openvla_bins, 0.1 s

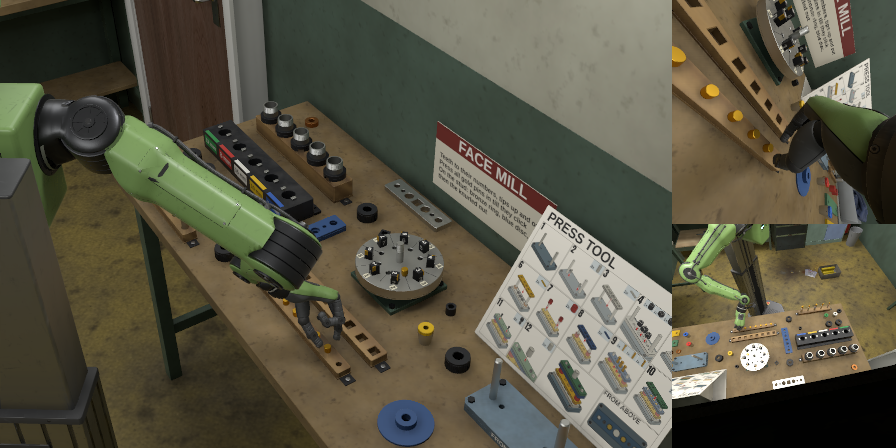R -17 218 1667, 25 95 19, 88 -31 36, 11, tips 15 28 124, 15 66 126, 6 43 74, -10 40 66. Base. Camera 2063, -1 -78 -62

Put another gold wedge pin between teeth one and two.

128 128 128 128 128 128 31 128 128 128 128 128 128 128 128 128 128 128 128 128 128 128
